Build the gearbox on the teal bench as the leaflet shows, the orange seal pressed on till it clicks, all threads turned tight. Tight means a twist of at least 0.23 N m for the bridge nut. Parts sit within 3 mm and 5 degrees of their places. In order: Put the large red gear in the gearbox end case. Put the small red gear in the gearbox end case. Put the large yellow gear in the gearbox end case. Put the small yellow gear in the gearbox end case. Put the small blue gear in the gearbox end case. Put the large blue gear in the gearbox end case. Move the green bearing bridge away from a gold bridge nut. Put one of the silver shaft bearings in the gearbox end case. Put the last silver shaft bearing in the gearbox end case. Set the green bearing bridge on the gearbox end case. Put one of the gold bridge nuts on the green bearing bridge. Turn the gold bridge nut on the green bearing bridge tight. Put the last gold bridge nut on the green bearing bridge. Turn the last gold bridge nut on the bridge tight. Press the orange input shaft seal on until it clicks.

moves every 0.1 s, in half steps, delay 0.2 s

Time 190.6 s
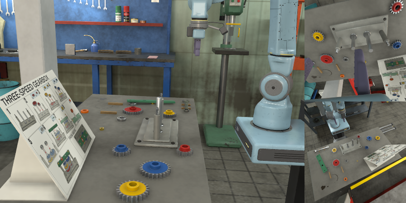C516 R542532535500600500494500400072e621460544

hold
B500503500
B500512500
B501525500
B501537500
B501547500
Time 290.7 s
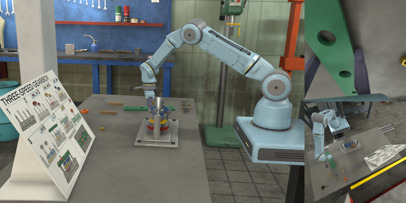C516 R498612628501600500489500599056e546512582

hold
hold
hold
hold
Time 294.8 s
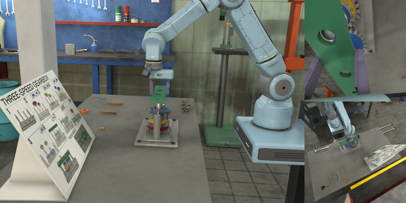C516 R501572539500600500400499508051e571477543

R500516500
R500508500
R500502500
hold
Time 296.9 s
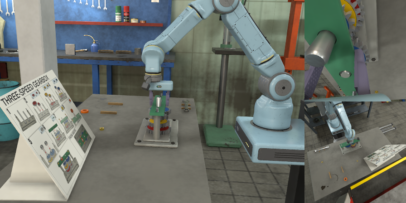C516 R502583539501600501400501508051e565481543

hold
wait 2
R498498500
R496494501
R496478501
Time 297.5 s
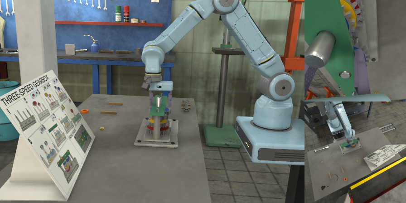C516 R502583539501600501400501508062e565481543

R496460501500500500497
R492450500500498500500
R482456500500490500492
R461478501500468500500
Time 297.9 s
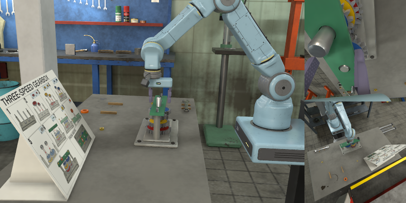C516 R501579539501600501400501508060e567480543

R445504500500446500493
R433524501498428498500
R433530501498416498493
R434534501498408500500
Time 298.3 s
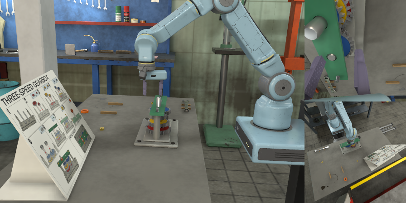C516 R495573539501600501400501491050e563482545

R438538498498404502493
R438540500498402502500
R443540501498404500496
R443542501498404500500e450570524
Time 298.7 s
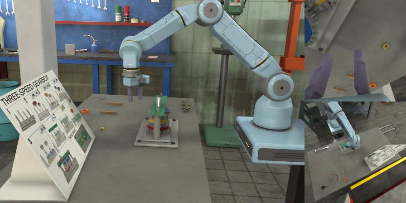C516 R479581539501600500432501426033e551494550

R441544501500406502500e451574519
R441544501500410502500
R444544498498414500500
R449544499498426500500
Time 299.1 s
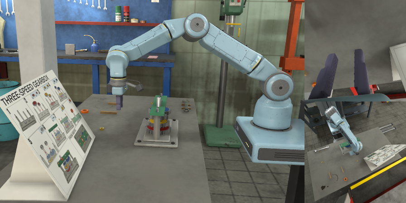C516 R466590540501600500498500400029e540509554

R453544500498440502500
R463542498500464502500
R473538498500486502500
R485522499
